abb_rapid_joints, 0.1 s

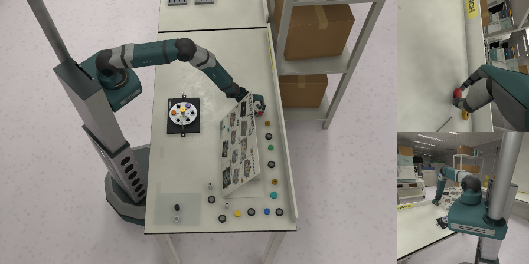R joints 42 74 77 -18 -45, 559 -474 915, -7 -51 -86, 99 -14 0, 11, tips 15 29 124, 15 65 125, 6 44 69. Torso joints 854. Base. Camera -370 -1127 2565, 32 41 -85, 73 -68 -6
MoveAbsJ [42.5,74.2,76.8,-17.9,-45.0], vmax, fine, tool0;
g_MoveTo 10.8;
Set_thumb [15.3,28.7,123.9];
Set_index [15.2,65.4,125.1];
Set_middle [6.1,43.6,68.7];
Set_torso [854.0];
Set_base [0.0,0.0,0.0];

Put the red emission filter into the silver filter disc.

MoveAbsJ [42.3,73.4,77.9,-18.2,-44.9], vmax, fine, tool0;
g_MoveTo 0.0;
Set_thumb [16.2,38.2,121.4];
Set_index [16.5,54.9,122.4];
Set_middle [6.1,43.6,66.2];
